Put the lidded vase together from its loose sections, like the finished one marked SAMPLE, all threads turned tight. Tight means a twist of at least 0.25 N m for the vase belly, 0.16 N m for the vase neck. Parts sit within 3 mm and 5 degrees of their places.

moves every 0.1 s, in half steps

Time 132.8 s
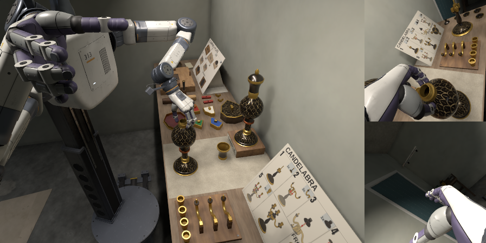C538 R476523313596498471471500404096t515488623i521606624m504606625r487607622l472604602e398586312 L495653439500600500415500552048t515485624i523422625m506422625r490460566l479461560e501586532

L500502498500396500500e517552399
L500502498502404500500
L500500498502418500500e509524413
L498500500502448500500
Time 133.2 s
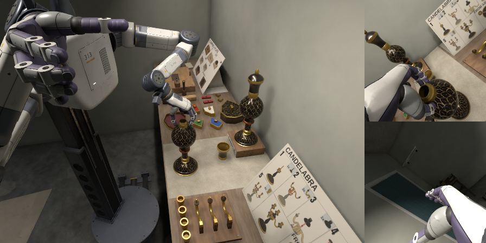C538 R476523313596498471471500404096t515488623i521606624m504606625r487607622l472604602e398586312 L495654439500600499400500499048t515485624i523422625m506422625r490460566l479461560e504595515

L500500500502478500500
hold
hold
hold
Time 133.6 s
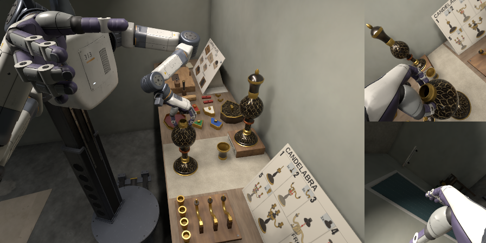C538 R476523313596498472472500404096t515488623i521606624m504606625r487607622l472604602e398586312 L495654439500600500401500489048t515485624i523422625m506422625r490460566l479461560e504596511

L500500500500502502500t500495500i500505500m500505500
L500500498500504502500
L500500500500508500500m500505500
L498500500500512500500t499496500i500504500m500505500
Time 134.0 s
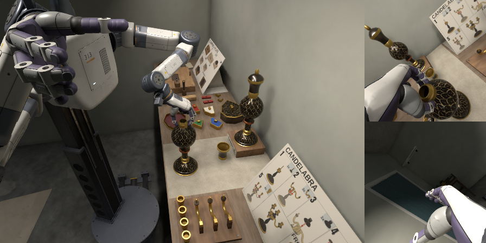C538 R476523313596498472472500404096t515488623i521606624m504606625r487607622l472604602e398586312 L495654439500600500400500492039t516480624i523426625m506426626r490460566l479461560e504595512

L498500502500520500500i500499500m500500499e501484514
L498502500500532500500t499500500i501500500m500501499
L500502500500552500500t500494499i500504499m500505498r500500499l500500499
L500502500500572500500t501487497i499508499m500509498r500500497l500500497e493466569
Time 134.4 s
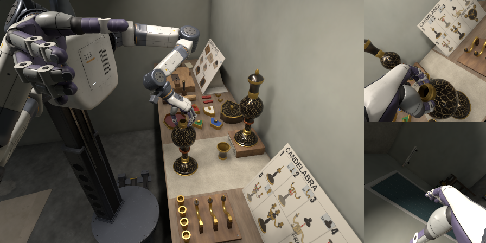C538 R476523313596498472472500404096t515488623i521606624m504606625r487607622l472604602e398586312 L495654439500600500402500519037t516479624i524427625m506427625r490460565l479461559e504592517

L500500502500592500500t501482496i499509498m500510497l501500497
L500500502500606500500m500509498r500500497e480450596
L498500502500612500500t500482496i499508499m500510498r500500497l501499497
L498500502498612500500e480436567
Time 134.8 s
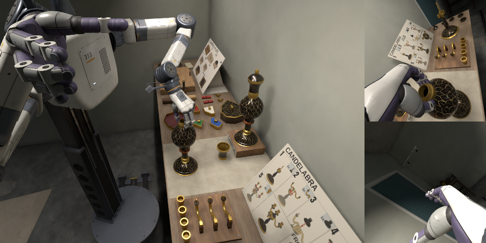C538 R476523313596498472472500404096t515488623i521606624m504606625r487607622l472604602e398586312 L495654439500600501438499579035t516478624i524428625m506427625r490460561l479460555e501582534

L500500502498598502500r500500497l500500498
L500500502498584502500i499509498r500499497l500500498
L498500500498574502500
L500500500500562500500r500499498l500499498
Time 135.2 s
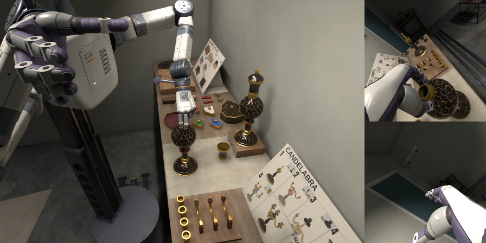C538 R476523313596498471471500404096t515488623i521606624m504606625r487607622l472604602e398586312 L495654439500600500491500600035t515478624i524428625m506427625r490459558l479460553e500568537

L502500502500550500500e505442462
L502500500500544500500t501489498i499506499m500508498r500499498l500499498e504494487
L502500500500544500500t500488498e502542512
L502500502500548500500m500507498r500499499l500499499e501574524
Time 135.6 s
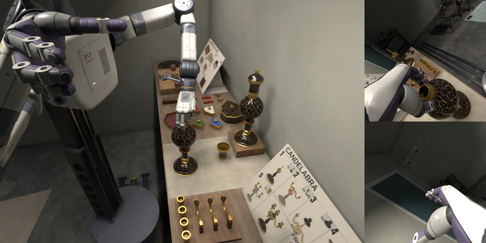C538 R475523313596498472472500404096t515488623i521606624m504606625r487607622l472604602e398586312 L495654439500600500522500598036t516479624i523428625m506428625r490458556l478459551e500565534

L502500502500562500500i500505499r500498499e501598518
L502500502500582500500
L502500500500598500500t499486497i499507499m500508498
L500502500500608500500t499485496i499508498m500510497
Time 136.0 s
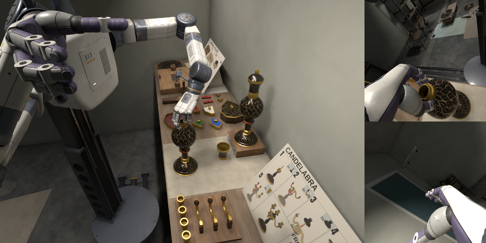C538 R476523313596498471471500404096t515488623i521606624m504606625r487607622l472604602e399586312 L495654439500600500571500571035t516478624i524427625m506427626r490457556l478458551e502581532

L500500500500612500500t499483496i499509498m500511497
L500500498500614500500e520516402
L502500498500612500500t499485497i499507499m500509498e517498397
L500500498500614500500t499484496i499508499m500509497
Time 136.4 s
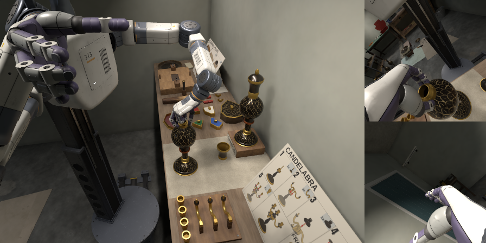C538 R476523313596498471471500404096t515488623i521606624m504606625r487607622l472604602e398586312 L496654439500600499600500502035t516478624i524428625m506428626r490457556l478458551e505585515

L500500498502614498500t499482496m500510497e506484397
L500500498502614498500i499508498e501478402
L500500498502606498500
L500500498502594500500e494482440
